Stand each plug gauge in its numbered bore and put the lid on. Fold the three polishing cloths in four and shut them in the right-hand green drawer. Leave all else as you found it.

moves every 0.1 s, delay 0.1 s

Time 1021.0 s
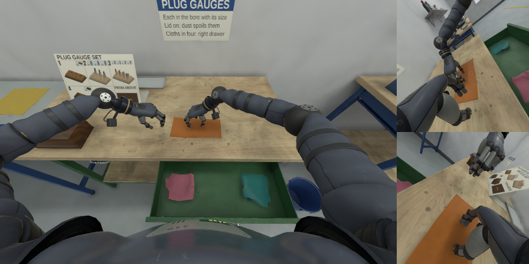C554 R496642364499600500400499503050t515514624i523579626m507579625r490540566l478540559e576574314 L451621347514599504405515473034t514477624i524428625m507429625r490460566l478461559e374569278 E500554

R500505500
R500504500
R500504500
R500504500
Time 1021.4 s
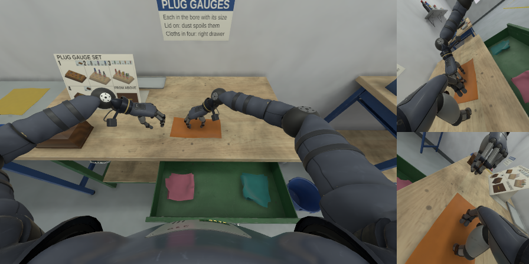C554 R496644364499600500400499503050t515514624i523579626m507579625r490540566l478540559e576576313 L451621347514599504405515473034t514477624i524428625m507429625r490460566l478461559e374569278 E500554

hold
hold
Rt501501500
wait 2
Rt501506500i500497500m499498500r500500499
Rt501510499i500495499m499496499r500500497l501500498
Rt501514499i500493499m500494499
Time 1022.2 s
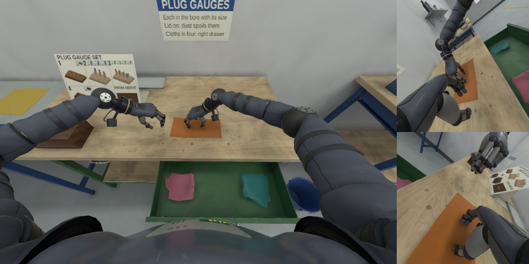C554 R496644365499600500400499504049t515514624i523579626m507579625r490540566l478540559e575576314 L451621347514599504405515473034t514477624i524428625m507429625r490460566l478461559e374569278 E500554

Rt501515498i500493499m500493499r500500497l501500497
Ri500494499m500494499r500500497
Rt500507499i500495500m500495500r500500497l500500498
Rt500502500r500500497l500500498
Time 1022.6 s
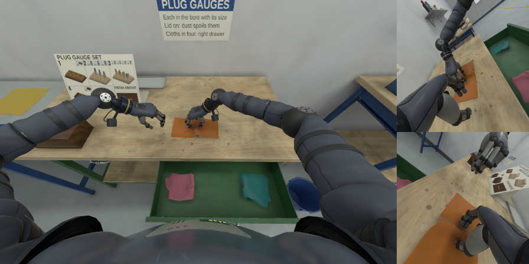C554 R496645364499600500400499504027t516529623i523571624m506571624r490540562l479540556e575576313 L451621347514599504405515473034t514477624i524428625m507429625r490460566l478461559e374569278 E500554

Rt500500501r500500497l500500498
Rt500499501i500498500m500499500l500501498
Ri500498500m500498500r500501498
Ri500498500l500501499
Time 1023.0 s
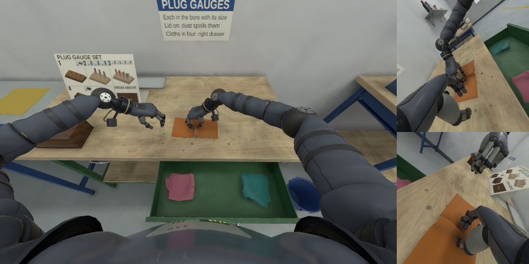C554 R496645364499600500400499504022t516531623i524568625m506568624r490540559l479540553e575576313 L451621347514599504405515473034t514477624i524428625m507429625r490460566l478461559e374569278 E500554

Rt500501500i500497500m500497500r500502500
Rt500506498i499495499m500496499r499502500
Rt500506499r499501499l500501499
Rt500504499i500497500r500501498
Rt500500501m500499501r500501498
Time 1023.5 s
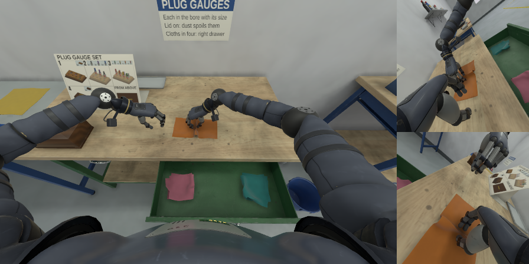C554 R496645364499600500400499503014t516535622i523564624m506564623r490542558l478541553e575576313 L451621347514599504405515473034t514477624i524428625m507429625r490460566l478461559e374569278 E500554

Rt500498501i500500501m500500501r500501499
Rt500497501r500500501l501499501
Rr500499503l501499502
Rm500500501r500499502
Rt500497501i501500500r500500502
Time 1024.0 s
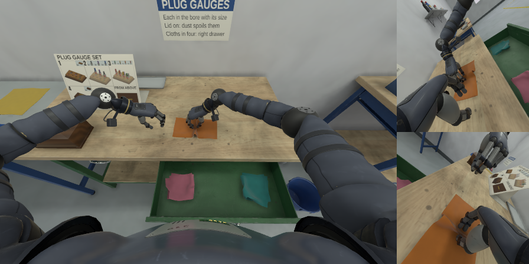C554 R496645364499600500400499504014t516534623i523563625m506563624r490542558l479541553e575576313 L451621347514599504405515473034t514477624i524428625m507429625r490460566l478461559e374569278 E500554

Rr500498507l500498506
Rt500501500i500499500
Rt500507499i500497500m500497499r500499502l500499502
Rt501509498i499495499m500496498r500500497l501501497
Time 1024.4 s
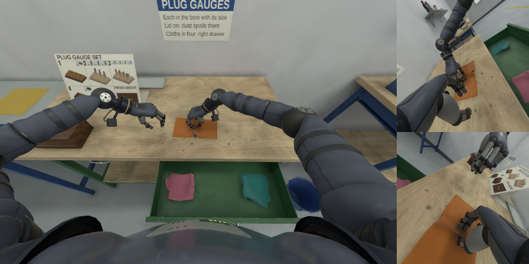C554 R496645364499600500400499504014t516533623i523563625m506563625r490540565l479539559e575576313 L451621347514599504405515473034t514477624i524428625m507429625r490460566l478461559e374569278 E500554

Rt501511497i499494498m500495498r500500497l501501497
Rt501512496i499493498m500494498r500500497l501501498
Rt501512496i499492498m500494499r500500497l500500498
Rt502518492i499489496m499492497
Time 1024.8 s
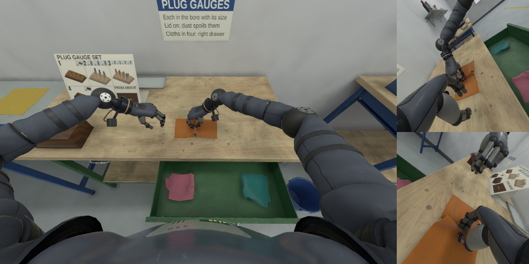C554 R496645364499600500400499504002t516541621i523560624m506557623r490540561l479540555e575576313 L451621347514599504405515473034t514477624i524428625m507429625r490460566l478461559e374569278 E500554

Rt502519491i498487495m499491496r500501497l500500498
Rt503520491m499491496l500501498
Rr500501498
Rt503520491i498487496m500490496r500501498l500501498
hold
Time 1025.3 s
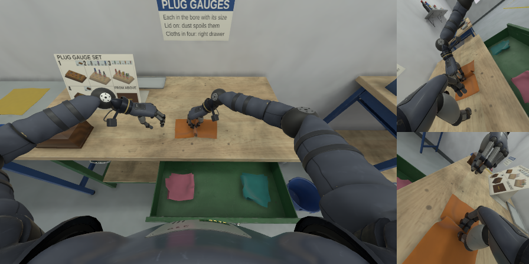C554 R496645364499600500400499504000t515542622i523559624m506557623r490541557l478541552e575576313 L451621347514599504405515473034t514477624i524428625m507429625r490460566l478461559e374569278 E500554

Rt503521490r499501499l500501499
R501502500i498486495m499489495r499501499
Rt503522490r499502499
hold
Ri498486495r500501500
hold
R501499500t503523489m499489494
R501495500i498485494m499488494
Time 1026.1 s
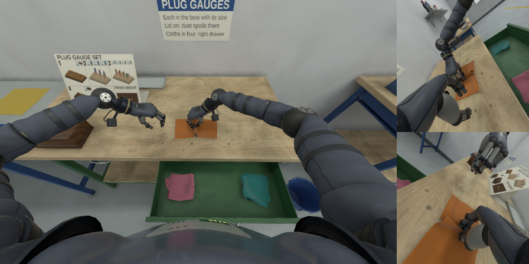C554 R496644364498600500400498504000t515542622i523558625m506556624r490543556l478542551e575576313 L451621347514599504405515473034t514477624i524428625m507429625r490460566l478461559e374569278 E500554

R501491500
R501487500
R500486500
R500486499e504489502
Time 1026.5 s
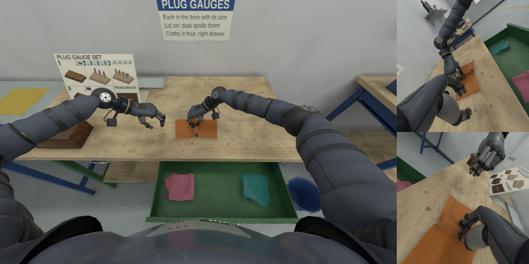C554 R496641364499600500400499504000t515542622i524557625m505556624r490543556l478542551e577575313 L451621347514599504405515473034t514477624i524428625m507429625r490460566l478461559e374569278 E500554

R500486500
R500486501
R500486500
R501486500
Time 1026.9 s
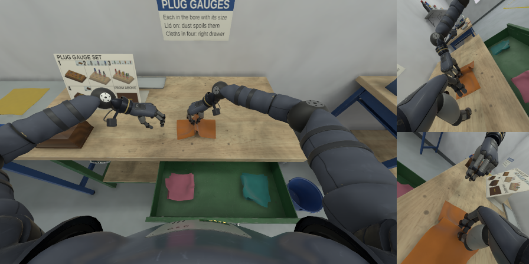C554 R496635364499600500400499503000t515542622i524557625m505556624r490543556l478542551e578571314 L451621347514599504405515473034t514477624i524428625m507429625r490460566l478461559e374569278 E500554

R501486500
R500487500
R500488500
R500491500
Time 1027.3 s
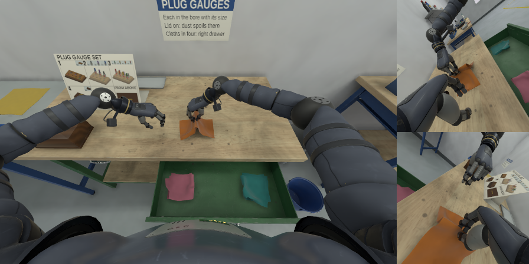C554 R496629364499600500400499503000t515542622i524557625m505556624r490543556l478542551e579568315 L451621347514599504405515473034t514477624i524428625m507429625r490460566l478461559e374569278 E500554

R500495500
hold
hold
hold
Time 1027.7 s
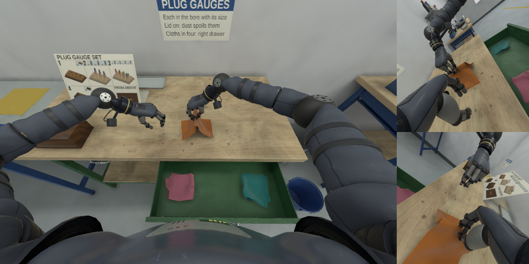C554 R496627364499600500400499504000t515542622i524557625m505556624r490543556l478542551e579567315 L451621347514599504405515473034t514477624i524428625m507429625r490460566l478461559e374569278 E500554

R500496500
R500492500
R501486500
R501483500
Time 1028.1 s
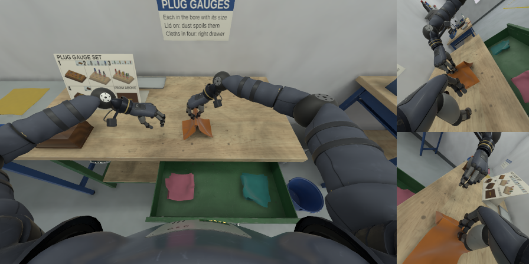C554 R497625364499600500400499503000t515542622i524557625m505556624r490543556l478542551e580566315 L451621347514599504405515473034t514477624i524428625m507429625r490460566l478461559e374569278 E500554

R502481500e504487501
R502482500
R502482501
R501481501
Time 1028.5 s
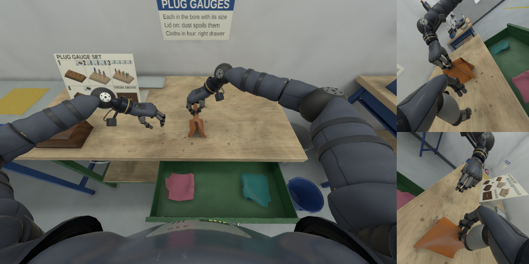C554 R497617365499600500400499503000t515542622i524557625m505556624r490543556l478542551e581561315 L451620347514599504405515473034t514477624i524428625m507429625r490460566l478461559e374568278 E500554

R502481501
R504483501500501500500
R505487502500503500500
R505492502500506500500
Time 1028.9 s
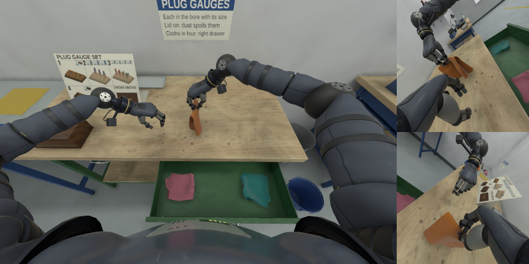C554 R498609365499600500400499505000t515542622i524556625m505556624r490543556l478542551e582558315 L451620347514599504405515473034t514477624i524428625m507429625r490460566l478461559e374568278 E500554

R506496502500510500500
R507497503500514500500e512490496
R509497503500516500500e514488495
R510498503500517500500e513489495 Le500497501
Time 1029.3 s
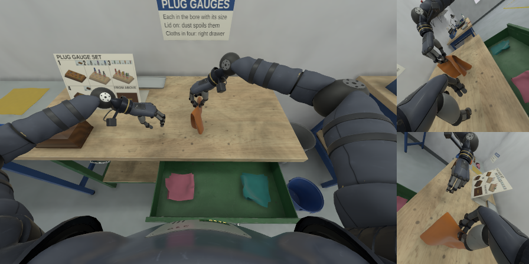C554 R501607366499600500402499521000t515542622i524556625m505556624r490543556l478542551e586555314 L451620347514599504405515473034t514477624i524428625m507429625r490460566l478461559e374569278 E500554

R511499504500517500500e512490495
R511499505500517500500
R512500504500517500500
R511499504500517500500
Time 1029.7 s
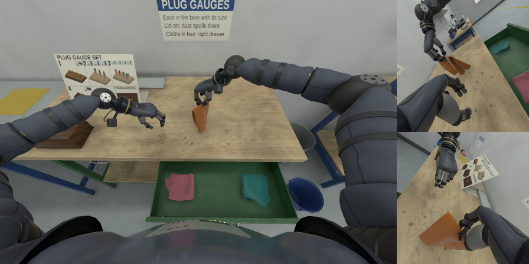C554 R506607368499600500411499545000t515542622i524556625m505556624r490543556l478542551e591550312 L451621347514599504405515473034t514477624i524428625m507429625r490460566l478461559e374568278 E500554

R511499504500517500500
R511499504500518500500
R512500504500518500500
R511499505500517500500e504490497
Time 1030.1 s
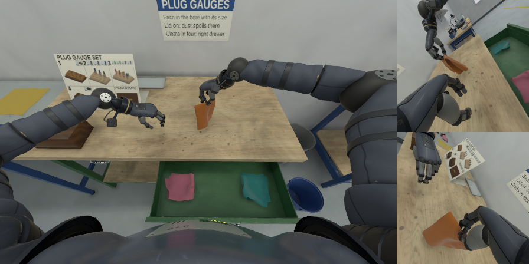C554 R510607370499600501425499566000t515542622i524556625m505556624r490543556l478542551e595547310 L451621347514599504405515473034t514477624i524428625m507429625r490460566l478461559e374568278 E500554

R511499504500517500500e502489498
R511499505500518500500
R511499504500518499500
R511500504500517499500
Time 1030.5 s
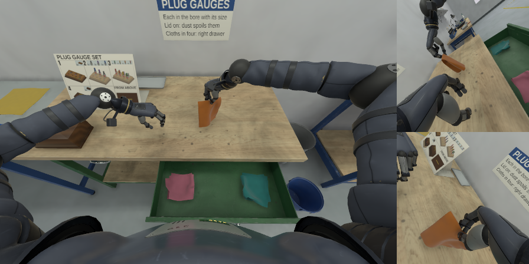C554 R515607372499600501445499583000t514542622i524556625m505556624r490543556l478542551e596543309 L451621347514599504405515473034t514477624i524428625m507429625r490460566l478461559e374568278 E500554

R511499504500517500500
R512500504500517500500
R511499504500517500500
R511499504500517500500
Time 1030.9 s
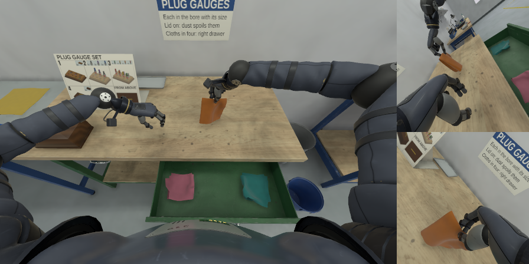C554 R520607374500600501467499594000t514542622i524556625m505556624r490543556l478542551e597542309 L451621347514599504405515473034t514477624i524428625m507429625r490460566l478461559e374568278 E500554

R510499504500517500500e496497502
R510500504499516500500e495494502
R509500503499514499500e495496502
R507500502500511499500
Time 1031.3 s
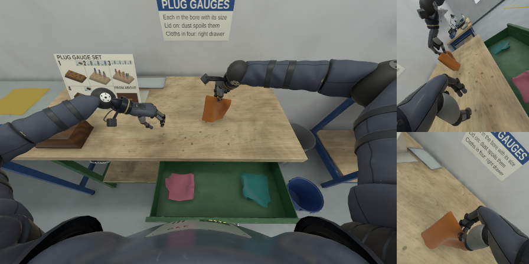C554 R525606376499600500491500600000t514542622i524556625m505556624r490543556l478542551e596541309 L451621347514599504405515473034t514477624i524428625m507429625r490460566l478461559e374568278 E500554

R504499502500507500500
R503499501500504500500
hold
Rt505524489
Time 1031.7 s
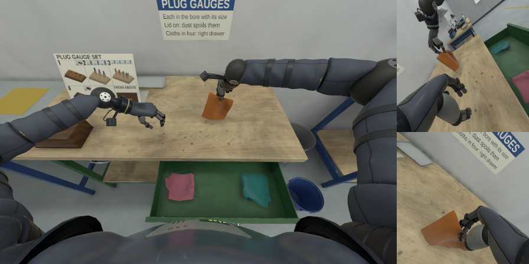C554 R527606376500600500501500600000t514542622i524556625m505557625r490543556l478542551e595541310 L451620347514599504405515473034t514477624i524428625m507429625r490460566l478461559e374568278 E500554

R500500500
hold
hold
hold
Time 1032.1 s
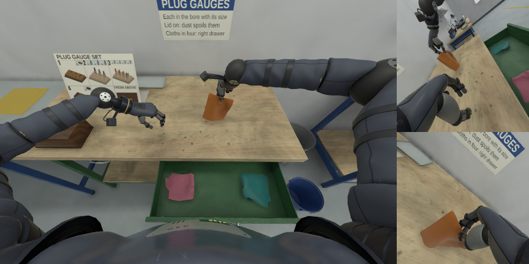C554 R527606376500600500501500600000t514542622i524556625m505557625r490543556l478542551e595541310 L451620347514599504405515473034t514477624i524428625m507429625r490460566l478461559e374568278 E500554

hold
hold
hold
hold
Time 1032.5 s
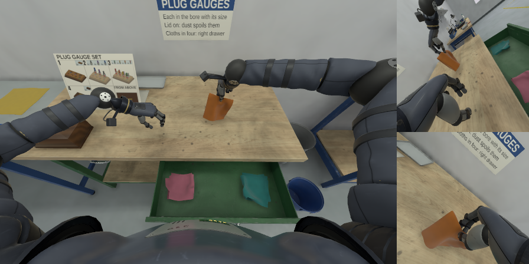C554 R527606376500600500501500600000t514542622i524556625m505557625r490543556l478542551e595541310 L451620347514599504405515473034t514477624i524428625m507429625r490460566l478461559e374568278 E500554

hold
hold
hold
hold
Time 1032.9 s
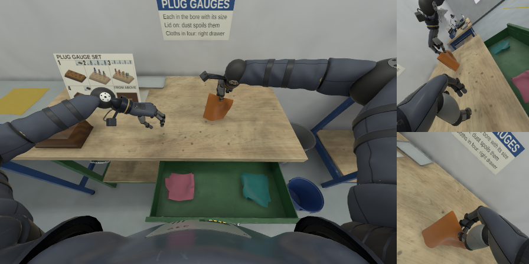C554 R527606376500600500501500600000t514542622i524556625m505557625r490543556l478542551e595541310 L451620347514599504405515473034t514477624i524428625m507429625r490460566l478461559e374568278 E500554

hold
hold
hold
hold
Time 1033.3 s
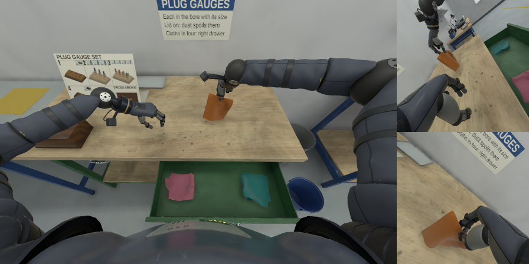C554 R527606376500600500501500600000t514542622i524556625m505557625r490543556l478542551e595541310 L451620347514599504405515473034t514477624i524428625m507429625r490460566l478461559e374568278 E500554

hold
hold
R500501498501500500500
R501503496503500500500
R502507492506499500500
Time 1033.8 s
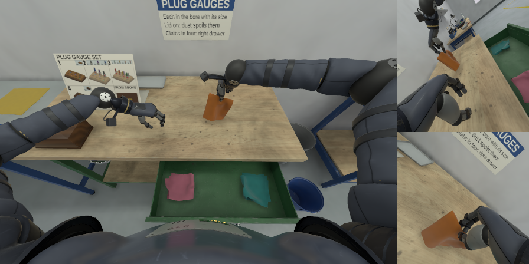C554 R527606376500600501501499600000t514542622i524556625m505557625r490543556l478542551e595541310 L451620347514599504405515473034t514477624i524428625m507429625r490460566l478461559e374568278 E500554

R502509488508498500500
R503512484511497500500
R504515481513497501500
R503516478513496501500
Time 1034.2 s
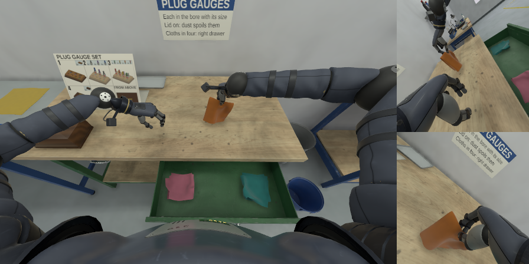C554 R528610372500599513498487599000t514542622i524556625m505557625r490543556l478542551e599544307 L451620347514599504405515473034t514477624i524428625m507429625r490460566l478461559e374568278 E500554

R502515477512496501500e513516492
R501514475511497501500e511515492 Le500499500
R501513473511497501500e510517492
R501513472511496501500
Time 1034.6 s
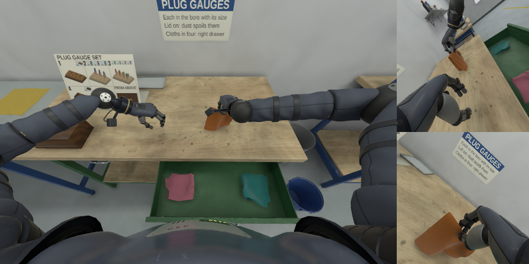C554 R528616363497595530493470595000t514542622i524556625m505557625r490543556l478542551e605551304 L451621347514599504405515473034t514477624i524428625m507429625r490460566l478461559e374568278 E500554

R501512472510496501500
R501512472507498501500
R501511473505499500500e504514495
R500510474504499500500e503512496
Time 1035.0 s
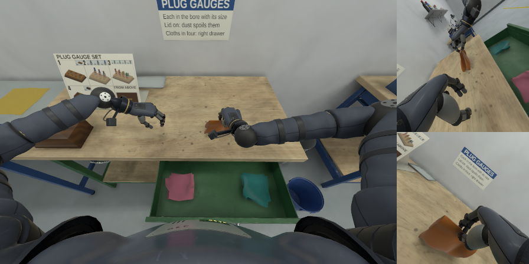C554 R529621351494590543489456589000t514542622i524556625m505557625r490543556l478542551e609559300 L451620347514599504405515473034t514477624i524428625m507429625r490460566l478461559e373568278 E500554

R500509475504500501500e501512497
R500509474503500501500
R500509474503500500500
R501509475503500500500
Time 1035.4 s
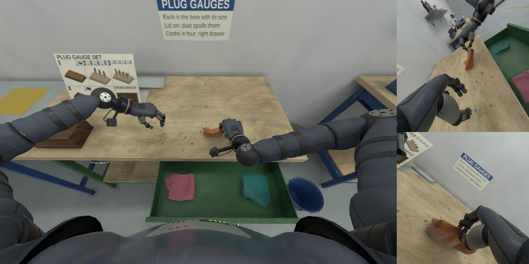C554 R529625340493587548489451587000t514542622i524556625m505557625r490543556l478542551e610565298 L451621347514599504405515473034t514477624i524428625m507429625r490460566l478461559e374568278 E500554

R500509477503500500500
R500507482502500500500
R500504489e496506500
R500502495
